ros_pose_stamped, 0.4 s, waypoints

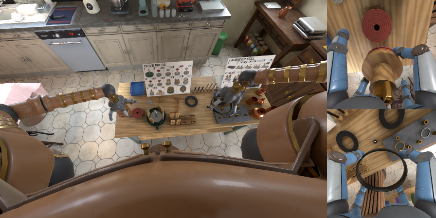R 421 -463 1022, 0 0 -100, -96 -27 0, 140, tips 0 -79 179, 79 0 179, 0 80 179, -80 0 179. L 510 281 896, 0 0 -100, -81 -58 0, 91, tips 0 58 178, 121 0 176, 0 -53 178, -116 0 177. Base. Camera 96 -7 1743, 42 -5 -91, -11 -99 0
right_pose: {position: {x: 0.4210, y: -0.4626, z: 1.0218}, orientation: {x: 0.797, y: -0.605, z: 0.000, w: 0.000}}
right_gripper: {position: 0.1401}
right_thumb: {thumb_x: 0.0000, thumb_y: -0.0793, thumb_z: 0.1792}
right_index: {index_x: 0.0795, index_y: 0.0002, index_z: 0.1788}
right_middle: {middle_x: 0.0002, middle_y: 0.0805, middle_z: 0.1791}
right_ring: {ring_x: -0.0800, ring_y: -0.0001, ring_z: 0.1790}
left_pose: {position: {x: 0.5103, y: 0.2810, z: 0.8957}, orientation: {x: 0.889, y: -0.458, z: -0.002, w: 0.002}}
left_gripper: {position: 0.0914}
left_thumb: {thumb_x: 0.0000, thumb_y: 0.0579, thumb_z: 0.1780}
left_index: {index_x: 0.1206, index_y: 0.0000, index_z: 0.1755}
left_middle: {middle_x: -0.0005, middle_y: -0.0531, middle_z: 0.1775}
left_ring: {ring_x: -0.1158, ring_y: -0.0002, ring_z: 0.1769}
base: {forward: 0.0000, left: 0.0000, turn_left: 0.000}

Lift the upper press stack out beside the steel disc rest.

right_pose: {position: {x: 0.4210, y: -0.4627, z: 1.0226}, orientation: {x: 0.797, y: -0.604, z: 0.000, w: 0.001}}
right_gripper: {position: 0.1253}
right_thumb: {thumb_x: -0.0010, thumb_y: -0.0613, thumb_z: 0.1782}
right_index: {index_x: 0.0465, index_y: 0.0034, index_z: 0.1748}
right_middle: {middle_x: -0.0009, middle_y: 0.0435, middle_z: 0.1750}
right_ring: {ring_x: -0.0421, ring_y: 0.0039, ring_z: 0.1740}
left_pose: {position: {x: 0.5161, y: 0.3039, z: 0.8528}, orientation: {x: 0.896, y: -0.443, z: 0.002, w: -0.003}}
left_gripper: {position: 0.0768}
left_thumb: {thumb_x: 0.0000, thumb_y: 0.0275, thumb_z: 0.1678}
left_index: {index_x: 0.1205, index_y: 0.0000, index_z: 0.1756}
left_middle: {middle_x: -0.0001, middle_y: -0.0100, middle_z: 0.1583}
left_ring: {ring_x: -0.1162, ring_y: -0.0002, ring_z: 0.1767}
base: {forward: 0.0001, left: 0.0000, turn_left: 0.000}
